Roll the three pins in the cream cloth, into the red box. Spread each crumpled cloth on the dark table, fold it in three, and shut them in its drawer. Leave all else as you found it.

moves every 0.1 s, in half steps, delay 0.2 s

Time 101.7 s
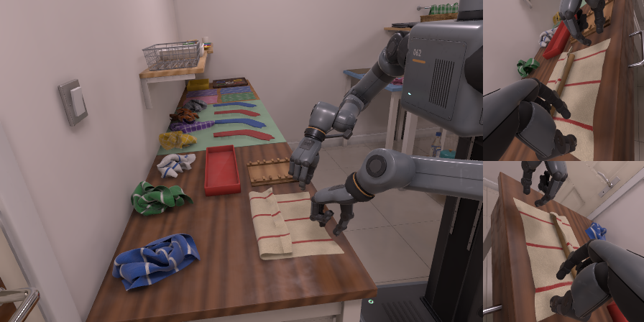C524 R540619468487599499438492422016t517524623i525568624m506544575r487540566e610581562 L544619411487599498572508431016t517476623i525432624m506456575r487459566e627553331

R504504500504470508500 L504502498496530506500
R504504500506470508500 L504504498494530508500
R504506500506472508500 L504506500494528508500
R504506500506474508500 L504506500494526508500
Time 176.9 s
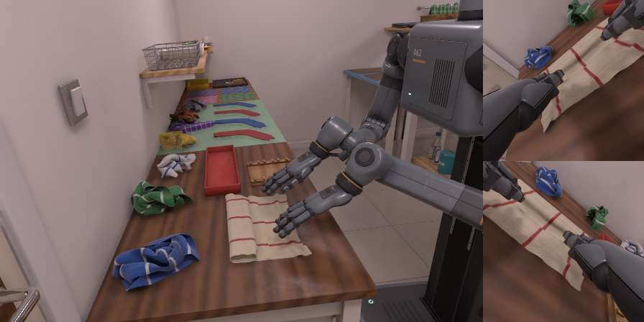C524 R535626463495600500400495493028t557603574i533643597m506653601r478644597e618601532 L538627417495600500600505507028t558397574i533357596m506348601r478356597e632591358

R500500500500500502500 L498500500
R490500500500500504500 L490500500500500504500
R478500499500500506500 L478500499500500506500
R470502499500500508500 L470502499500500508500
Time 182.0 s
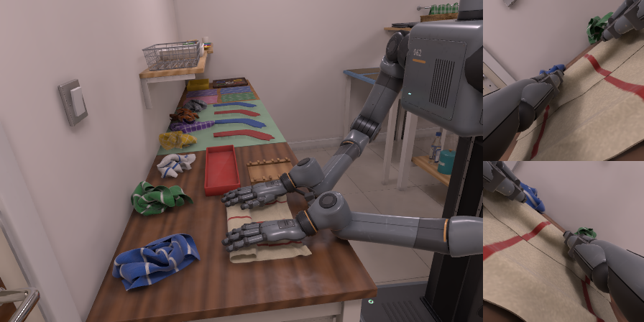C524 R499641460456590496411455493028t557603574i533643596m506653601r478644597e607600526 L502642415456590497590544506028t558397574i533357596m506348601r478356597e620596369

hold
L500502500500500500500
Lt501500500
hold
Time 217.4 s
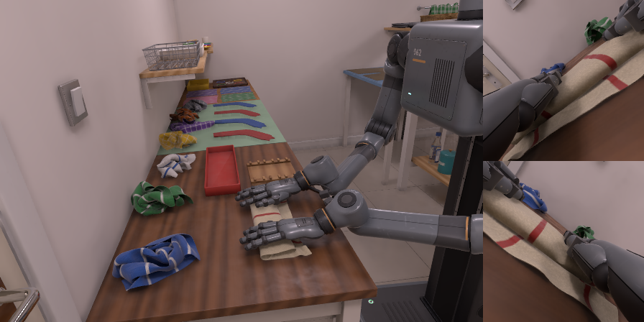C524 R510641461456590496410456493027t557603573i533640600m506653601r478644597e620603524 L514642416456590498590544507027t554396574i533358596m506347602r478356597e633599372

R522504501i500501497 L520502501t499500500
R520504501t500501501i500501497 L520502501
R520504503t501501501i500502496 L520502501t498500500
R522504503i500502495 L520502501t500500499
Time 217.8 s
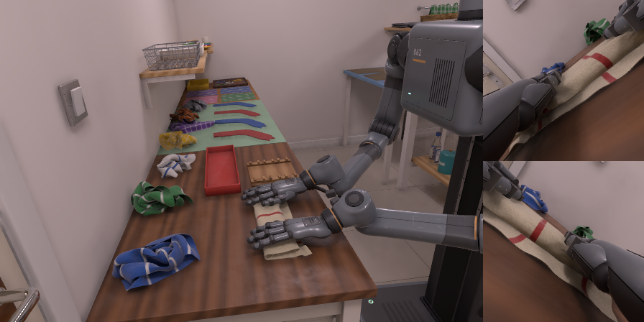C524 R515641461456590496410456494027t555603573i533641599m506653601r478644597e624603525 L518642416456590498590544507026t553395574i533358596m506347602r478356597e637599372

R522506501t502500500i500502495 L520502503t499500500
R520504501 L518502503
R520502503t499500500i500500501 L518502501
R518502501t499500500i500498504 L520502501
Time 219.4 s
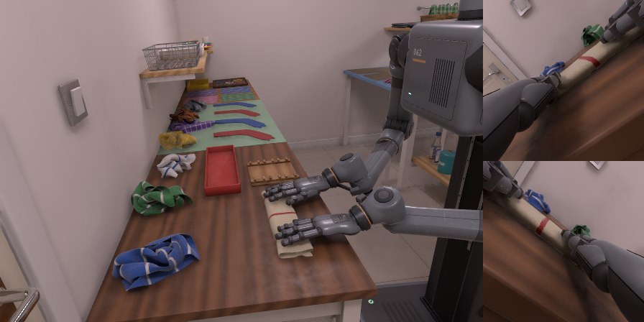C524 R532641462456590496411456493030t561602574i533643595m506654600r478645597e638602529 L535642417456590497590544507028t551395574i533356596m506346601r478356597e653596371

R520504501t499501500i500498503m500497503 L520504501t502501500i500500499
R520504501m500497503 L520504501m500502502
R520504501 L518504501i500500498
R522504503m500498503 L520502501i500500498
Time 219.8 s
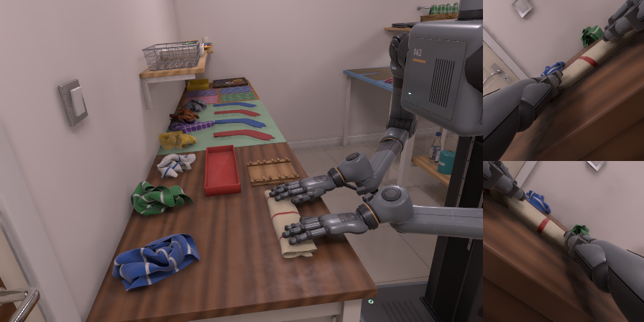C524 R536641462456590496411456494028t556604574i533643596m506654600r478645597e642601530 L540642417456590497589544507028t556396574i533357596m506346600r478356597e657595371

R520504503 L520502501i500500498
R520504501 L520504501i500499497m500501501
R520504501i500497503 L518504501i500498495m500500501
R520504503 L518502501i500497494m500500501
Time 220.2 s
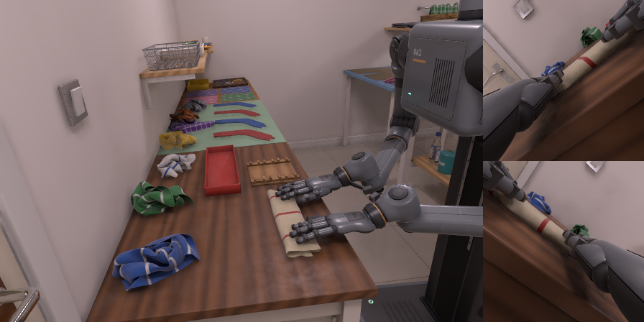C524 R541641463456590496411456493029t559603574i533643596m506653602r478645597e645600532 L545642418456590497589544507028t557397574i533357596m506348602r478356597e661593371

R520506503i500497502 L520502501i500497493
R520504501 L520502501i500497495
R518504501i500499501 L516502501i500501501m500502502
Rm500497503 Li500503504
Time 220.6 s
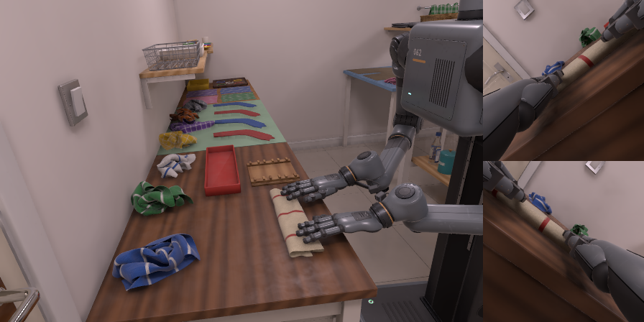C524 R546641463456590497411455493028t559603574i533641598m506654600r478645597e649599533 L549642418456590497590544507030t557397574i534354593m506346600r478356597e665591371

Rm500497503 Li499504505m500502501
Ri500499502 Lm500502500
Rm500497503
Lm500502499
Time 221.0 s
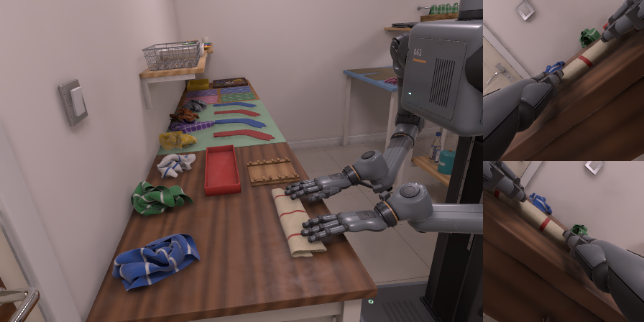C524 R548641463456590496411455493028t559603574i533642597m506653601r478645597e650598533 L552642418456590497589544507029t557397574i534356594m506347602r478356597e666591371

hold
Lm500501502
Lm500500501
Lm500501503
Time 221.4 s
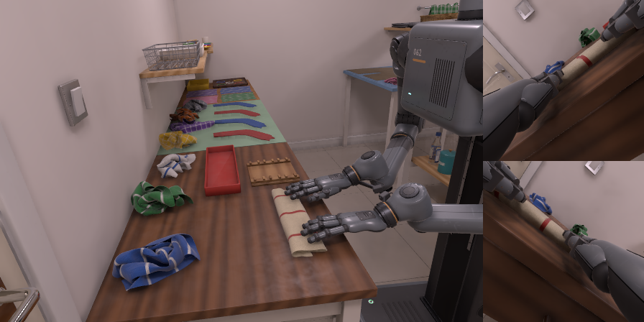C524 R548641463456590496411455493028t559603574i533643597m506653601r478645597e650598533 L551642418456590497590544507028t557397574i533357596m506347599r478356597e666591371

Lm500503504
R500500500500500496500i500499501 L500496500500500498500
R498486502500500492500m500497504 L498482500500500494500m500503504
R496470502502500490500 L496466500500500492500
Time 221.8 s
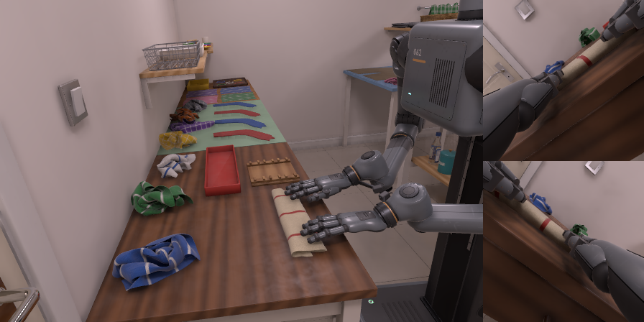C524 R548641463456590497411455493028t559603574i533643597m506653601r478645597e650598533 L551642418456590497590544507028t557397574i533357596m506346600r478356597e666591371

R494458502503502488500i500500499 L494456500500500490500
R492454500501502488500i500501499m500502498 L494454500501500488500m500499499
R488454497501500488500 L490454494501500486500m500498498e473502481
R482452495503500486500m500502497 L485452487501500484500
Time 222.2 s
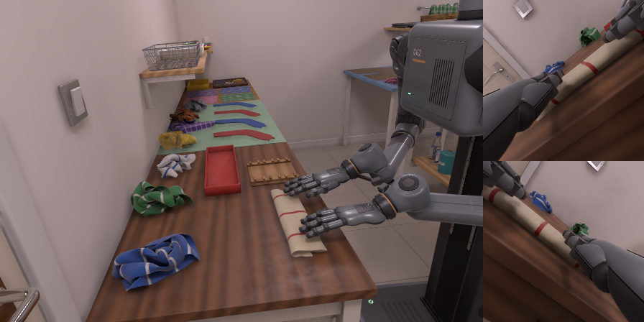C524 R548636464462592498408461493026t559603574i533642598m506650605r478645597e651598532 L551636418461592498592539507027t557397574i533357596m506349603r478356597e666591370

R472450491503500484500e457518472 L475452477501500484500
R467450486501500484500e445518466 L469454467501500484500
R463452482501500484500e438518457 L466454458501500484500
R461456478501500484500e422514464 L464454454501500484500
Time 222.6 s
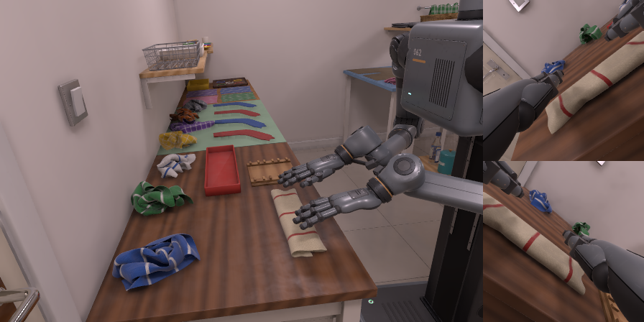C524 R545627463470595498405470493028t559603574i533643597m506652602r478645597e645601527 L549627416470595498595530507028t557397574i533357596m506347601r478356597e659591366

R461462476501500484500e409508478 L464458450501502484500
R465472476503500486500e411500486 L466462450501500484500
R471480475503500488500e420496488 L472466453501500486500
R475486473501500488500e428492491 L476468453500500490500
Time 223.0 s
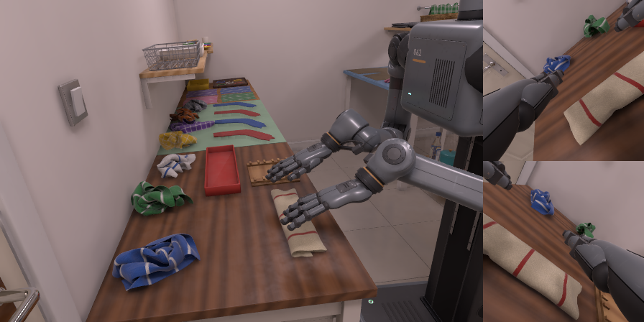C524 R538617459482598498402482493028t559603574i533643597m506653601r478645597e629604520 L541617407482598499598518507028t557397574i533358596m506347601r478356597e647590359

R479490469500500490500e432488491 L478472449500500490500
R480492465500502490500e434486489 L478474447498500490500
R482494463500500492500e438484489 L480478447498500492500
R484496461500500492500e442482489 L482480447500500492500
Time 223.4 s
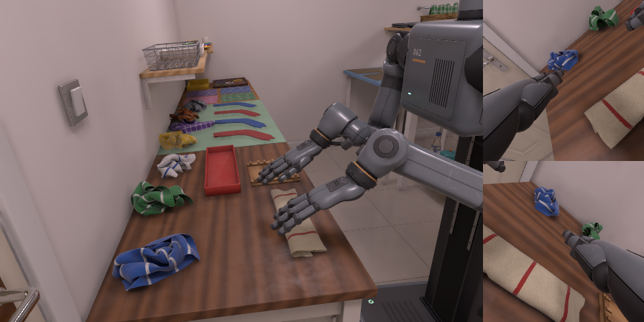C524 R531613452492600500401492492028t559603574i533643597m506653601r478645597e613602518 L535609395492600500599508507028t557397574i533357596m506347601r478356597e640587354

R488496461500500494500e446482490 L486482449500500494500
R490496461498500494500e450480492 L488484453500500494500
R492498466e454480494 L488490455
R493500472500500496500e462482496 L490492461500498496500
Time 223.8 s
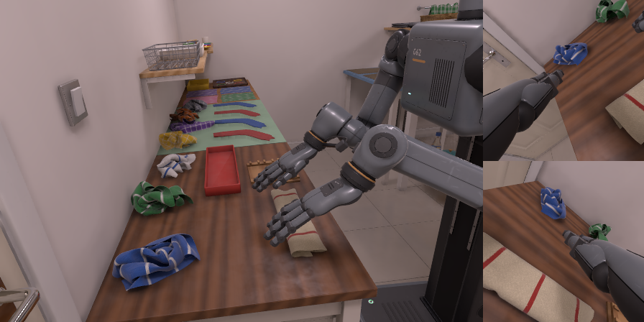C524 R528612445498600501400498493028t559603574i533643597m506653601r478645597e600598515 L532605384498600500600502507028t557397574i533357596m506347601r478356597e636584349

R497500484e476488497 L495494478
hold
hold
R500498502 L502500502
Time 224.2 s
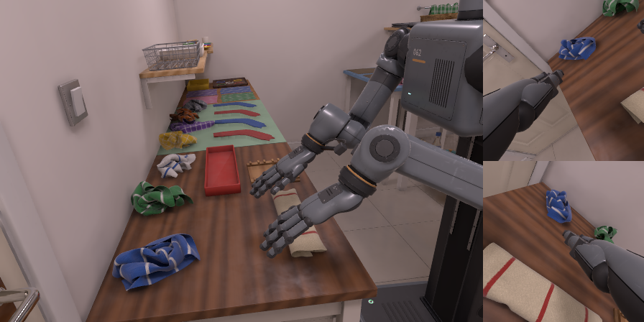C524 R527612438502600501400502493028t559603574i533643597m506653601r478645597e592595514 L529603375501600501600499507028t557397574i533357596m506347601r478356597e635582347

hold
hold
R498500500 L500502500
hold
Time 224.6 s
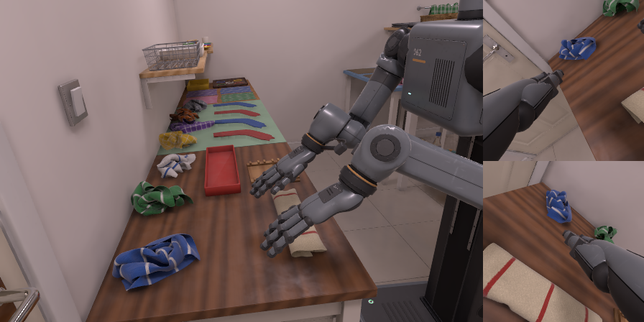C524 R527612438501600501400502493028t559603574i533643597m506653601r478645597e591595514 L530603375501600501600499507028t557397574i533357596m506347601r478356597e635582347

hold
hold
Rt504498501i500498502m500500501
Rt518481511i499490511m500493507r500497503
Rt520453529i498481517m500481515r501488511
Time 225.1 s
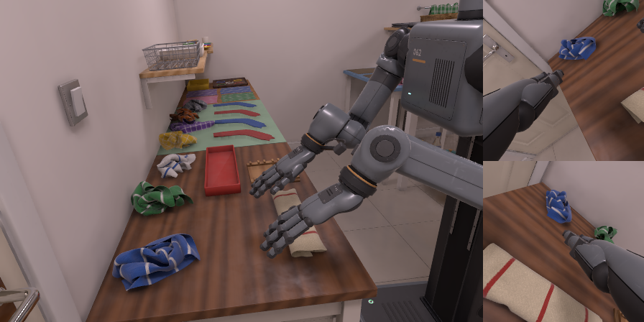C524 R526612438501600501400501493028t559603574i533643597m506653601r478645597e591595514 L530603375501600501600499507028t557397574i533357596m506347601r478356597e635582347

Rt498426543i497473520m500467519r502478517
Rt456412539i497474516m500467515r503472518
Rt444431521m500478508r502481511
Rt455459503i499491504m500487502r501486506
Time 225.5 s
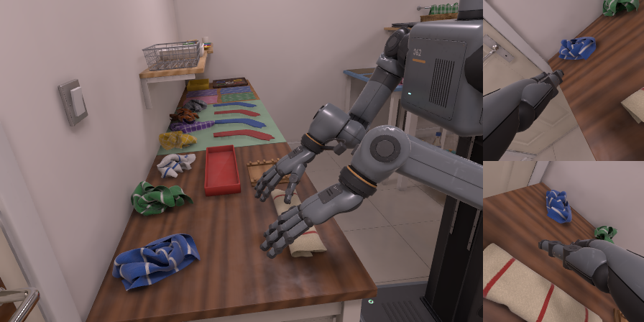C524 R526612438501600501400501493053t578559603i531623614m506633617r479632608e591595514 L530603375501600501600499507028t557397574i533357596m506347601r478356597e635582347

Rt479481496r501492503
Rt491492497m500497500
hold
Lt508505503i500503504m500501501
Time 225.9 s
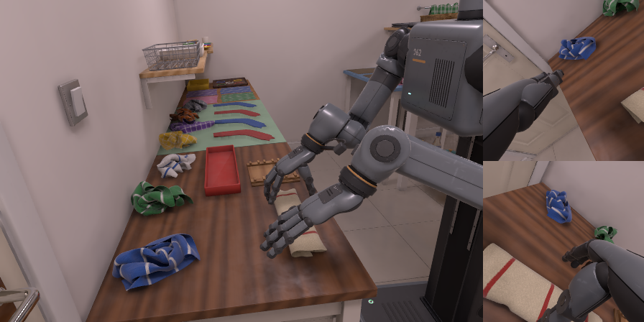C524 R526612438501600501400501493096t523492624i529606623m506609624r482611620e591595514 L530603375501600501600499507028t557397574i533357596m506347601r478356597e635582347

Lt522526517i499508510m500509509r500504504
Lt518556535i497522520m500525518r501512512
Lt488580544i496531522m500534518r503527520
Lt444588533i497523515m500534513
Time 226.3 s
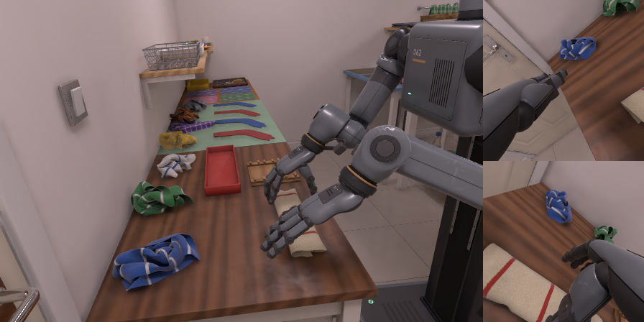C524 R526612438501600501400501493096t518487622i529606623m506607624r482607621e591595514 L530603375501600501600499507030t563400576i533359598m506348602r478356597e635582347

Lt443563514i498515507r502523511
Lt468530501m500510502
Lt487513496
Lt493505498
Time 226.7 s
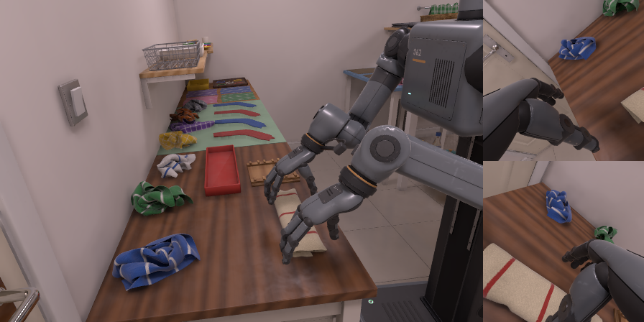C524 R526612438501600501400501493096t518487622i529606623m506607624r482607621e591595514 L530603375501600501600499507087t543492625i530389621m506387624r481382617e635582347

Lr500501500
hold
hold
hold
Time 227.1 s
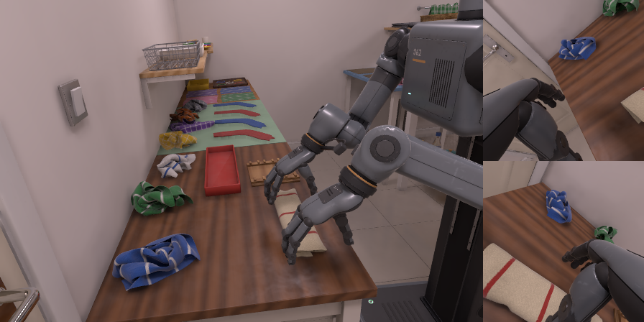C524 R526612438501600501400501493096t518487622i529606623m506607624r482607621e591595514 L530603375501600501600499507096t518512622i529394623m506393625r482393621e635582347

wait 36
Rt499504502i500496501m500495500r500495500
R500504500
R500510500e498498510
R500512500r500499500e495496514
R500510502e498498510
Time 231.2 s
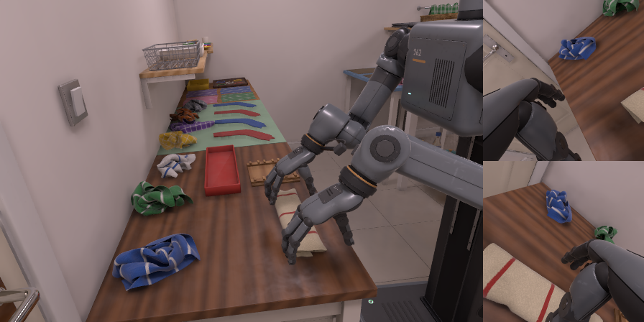C524 R526612438501600501400501493096t517490623i529602624m506603624r482603621e591595514 L530603375501600501600499507096t517513622i529394623m506393625r482393621e635582347

R502512502e502502506
R502512500
R500512500
R500512500
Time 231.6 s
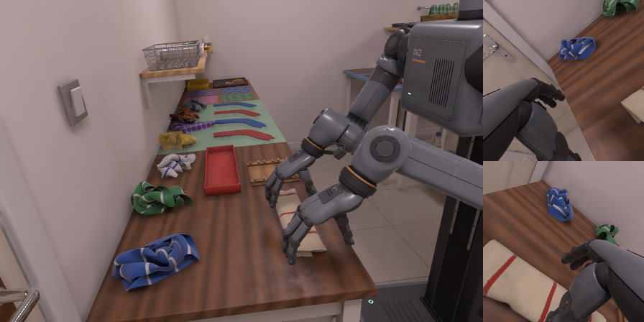C524 R527614438501600501400501493095t517491623i529602624m506603624r482602621e591594516 L530603375501600501600499507096t517513622i529394623m506393625r482393621e635582347

R500512500498500502500
R500510500
R500510500
R500512500
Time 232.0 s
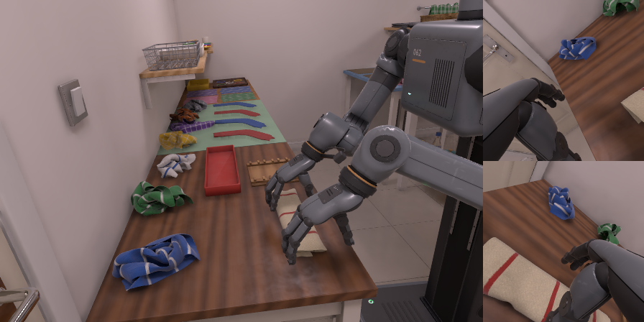C524 R526617438501600500400501493095t517491623i529602624m506603624r482602621e592595517 L530603375501600501600499507096t517513622i529394623m506393625r482393621e635582347

R502512500
R502512500
R500510500
R500510500
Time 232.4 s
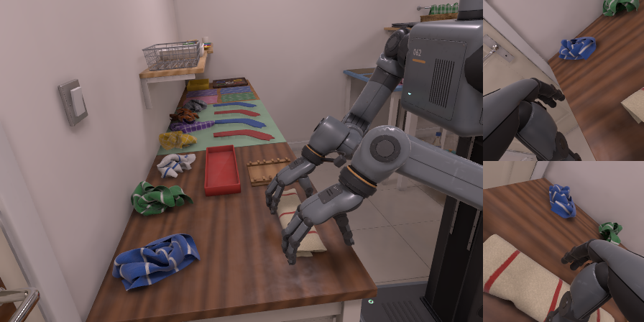C524 R527620438501600500400501493095t517491623i529602624m506603624r482602621e593595517 L530603375501600501600499507096t517513622i529394623m506393625r482393621e635582347

R500512500
R500512500
R500512500
R502512500
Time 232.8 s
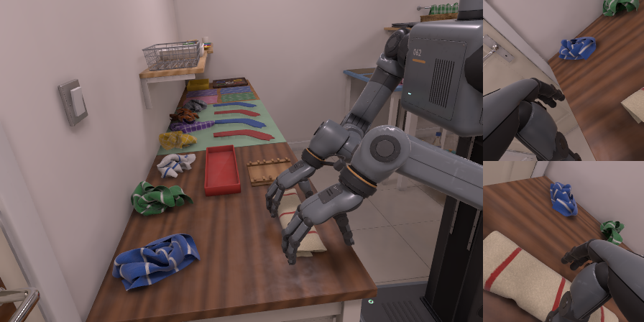C524 R527622438501600500400501493095t517491623i529602624m506603624r482602621e593596517 L530603375501600501600499507096t517513622i529394623m506393625r482393621e635582347

R502510500
R500510500
R500512502
R500512502
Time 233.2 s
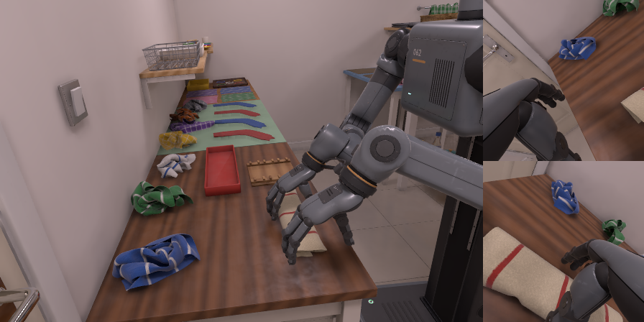C524 R527625438501600500400501493095t517491623i529602624m506603624r482602621e594596517 L530603375501600501600499507096t517513622i529394623m506393625r482393621e635582347

R500510500500500502500
R500510500
R500512500
hold
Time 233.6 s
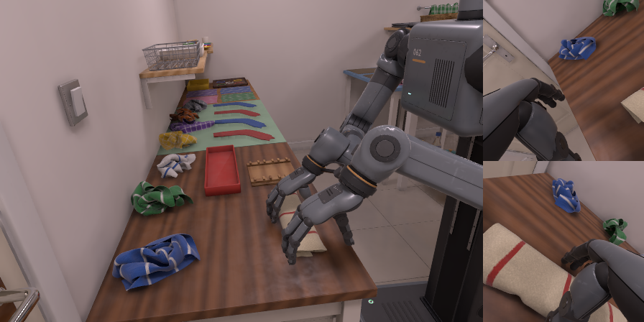C524 R527627438500600500400500493095t517491623i529602624m506603624r482602621e595596518 L530603375501600501600499507096t517513622i529394623m506393625r482393621e635582347

hold
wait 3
R502498500
hold
hold
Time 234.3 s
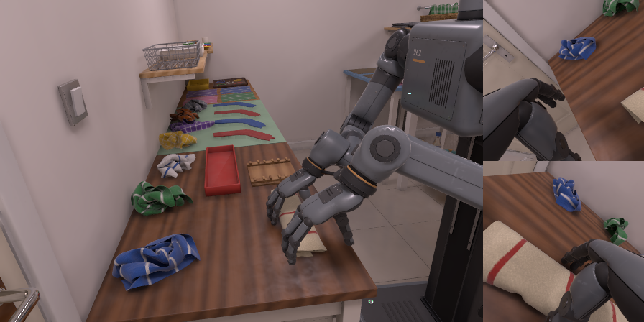C524 R527629438500600500400500493095t517491623i529602624m506603624r482602621e595596518 L530603375501600501600499507096t517513622i529394623m506393625r482393621e635582347

hold
Rt500504500i500497500m500498500r500498500
Rt500507500i499494500m500495500r500495500
Rt500506500m500495500r500495500
Rt500506500i499495500m500495500r501494500
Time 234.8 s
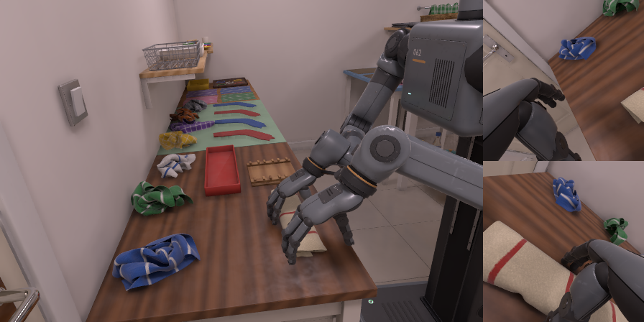C524 R527628438500600500400500493090t517494623i528599625m506601624r483601621e595596518 L530603375501600501600499507096t517513622i529394623m506393625r482393621e635582347

R500500500t500506500i499494500m500495500r501494500
Rt500506500i499494500m500495500r501494500
Rt500506500i499495500m500495500r501494500
Rt500506500i499494500m500495500r500495500
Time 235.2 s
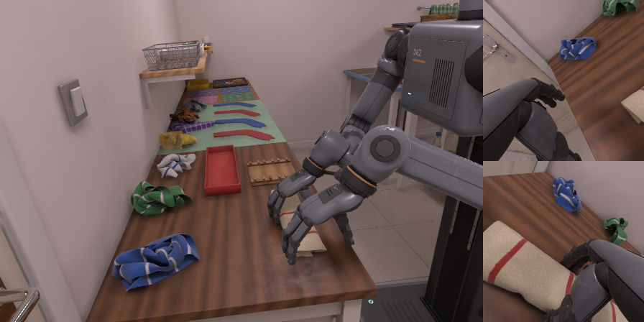C524 R527628438500600500400500493075t517502623i528592625m506594624r483593621e595596518 L530603375501600501600499507096t517513622i529394623m506393625r482393621e635582347

Rt500506500i499495500m500495500r500495500
Rt500506500i499495500m500495500r500495500
Rt500501500i499495500m500495500r500495500
Ri499495500m500495500r500495500
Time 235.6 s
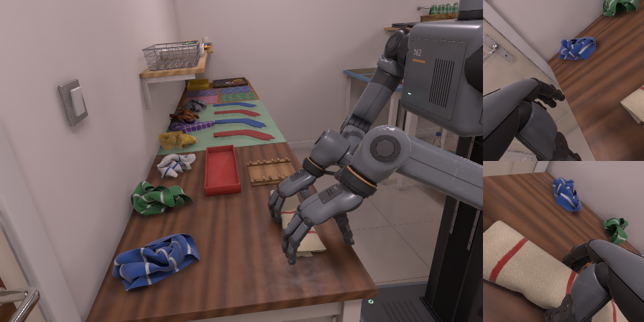C524 R527628438500600500400500493066t517506623i527587625m506588624r484588621e595596518 L530603375501600501600499507096t517513622i529394623m506393625r482393621e635582347

Ri499495500m500495500r500495500
Ri499495500m500495500r500495500
Rt500503500i499495500m500495500r500495500
Ri500495500m500495500r500495500
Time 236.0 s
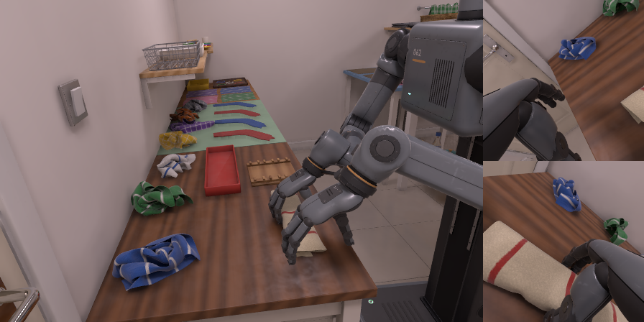C524 R527628438500600500400500493066t517503623i527584625m506585625r484584621e595596518 L530603375501600501600499507096t517513622i529394623m506393625r482393621e635582347

Rt500503501m500495500r500495500
Ri500495500m500495500
Rt500503501i500495500m500494500r500495500
Rt500503500i500495500m500494499r500495500
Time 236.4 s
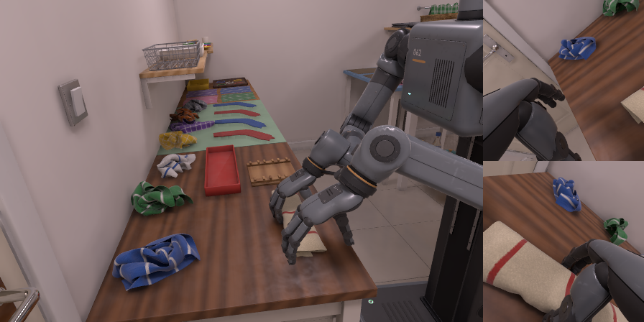C524 R527628438500600500400500493066t517500623i527582625m506582625r484581621e595596518 L530603375501600501600499507096t517513622i529394623m506393625r482393621e635582347

Rt500502500i500495500m500494499r500495500
Ri500495500m500494500r500495500
Rr500495500
Ri499495500m500499500r501494500
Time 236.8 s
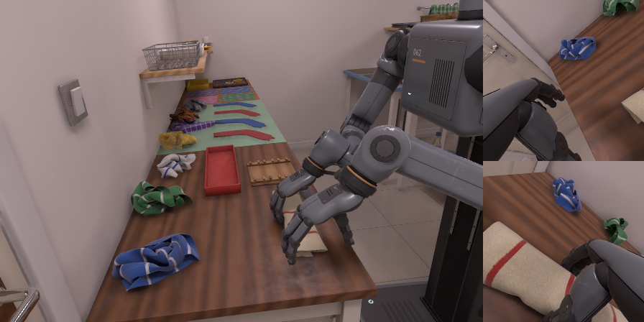C524 R527628438500600500400500493065t518497623i526579625m506579625r485578621e595596518 L530603375501600501600499507096t517513622i529394623m506393625r482393621e635582347

Ri499494500m500500499
Rt499503501r500499499
Rt499512501i500494499m500495499r500497499
Rt500525501i499489498m500492499r500496499
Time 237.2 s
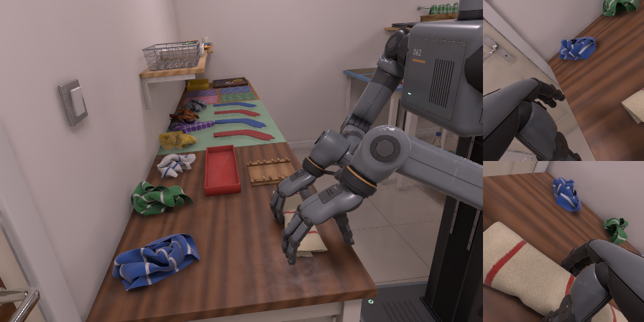C524 R527628438500600500400500493066t518497623i526578625m506579625r485577622e595596518 L530603375501600501600499507096t517513622i529394623m506393625r482393621e635582347

Rt501536499i499483496m500490498
hold
Rr500495499
hold
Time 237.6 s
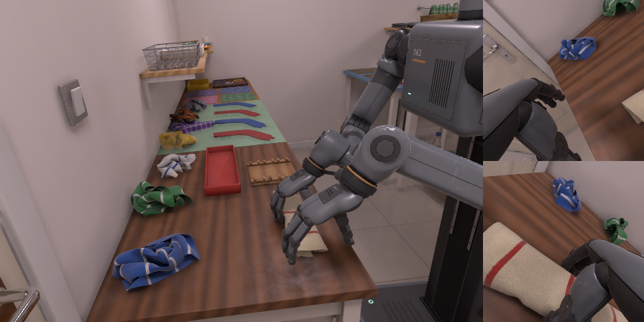C524 R527628438500600500400500493064t517497623i526577625m506578625r485577621e595596518 L530603375501600501600499507096t517513622i529394623m506393625r482393621e635582347

hold
Rt502530497i499486497m500490498
Rt501520494i499485497m500486498r500497500
Ri499484497m500487498
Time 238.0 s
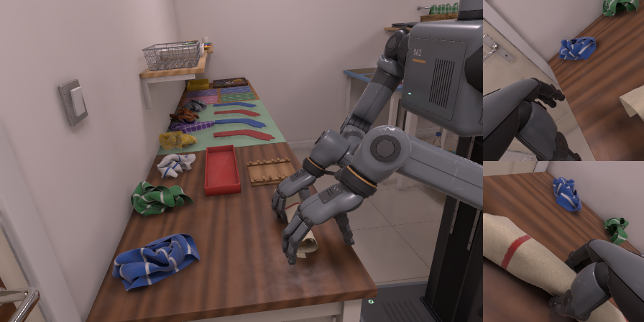C524 R527628438500600500400500493025t518525623i525564622m506569623r485572620e595596518 L530603375501600501600499507096t517513622i529394623m506393625r482393621e635582347

Rt502519494i498482496m500488498r500497500
Rt502521493i498481494m500488497r500497500
Rt503523493i498481494m500487497
Ri498481494r500497500
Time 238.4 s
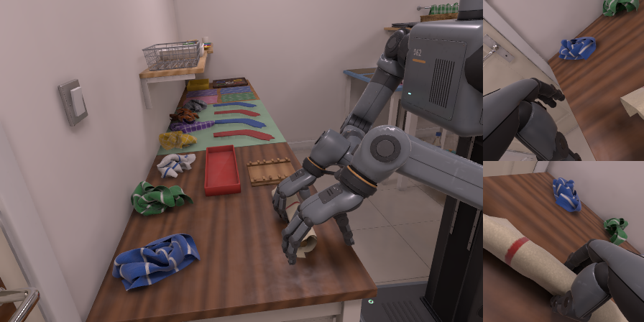C524 R527628438500600500400500493021t517525623i525563624m506562624r485569620e595596518 L530603375501600501600499507096t517513622i529394623m506393625r482393621e635582347

Rt503525493i498481494m500487496
Rt503526492i498480493m500486495r500498500
Ri498479493r500498500
Rt503527492m500486495r500498500
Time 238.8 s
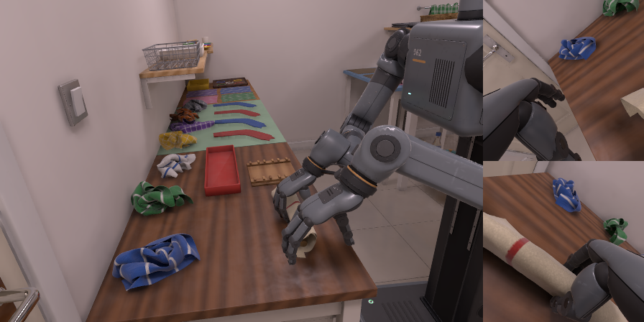C524 R527628438500600500400500493021t517524623i525562625m506561626r486566620e595596518 L530603375501600501600499507096t517513622i529394623m506393625r482393621e635582347

Rr500497499
R500496502i498479492m500485494
R500490502t503528492i498478492
R498482502m500485494
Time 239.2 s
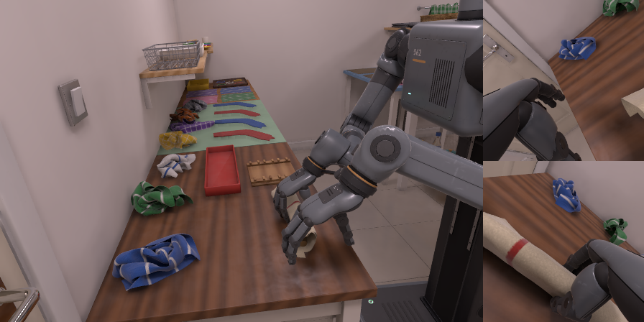C524 R527628438500600500400500493021t517523623i525561626m506560626r486565620e595596518 L530603375501600501600499507096t517513622i529394623m506393625r482393621e635582347

R498476502m500485494r500498500
R498472502t503529491i498477491
R498470502t503530491m500485493e488492499
R498470502r500497499
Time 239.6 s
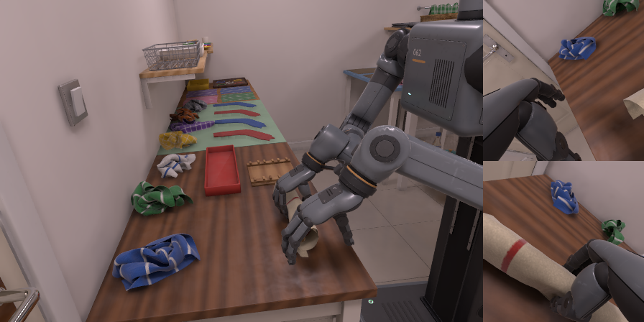C524 R527624438500600500400500493021t517523623i525561626m506559627r486564620e595596518 L530603375501600501600499507096t517513622i529394623m506393625r482393621e635582347

R498472502
R498472502500500498500
R498474502
R498474502m500485493
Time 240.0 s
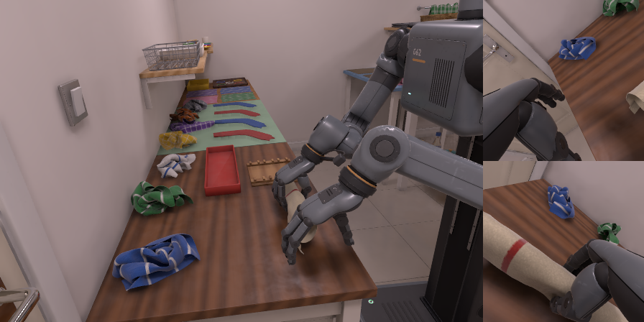C524 R526618439500600500400500493021t517523623i525561626m506559627r486564621e593595518 L530603375501600501600499507096t517513622i529394623m506393625r482393621e635582347

R498476502
R498478502
R498482500
R500488500
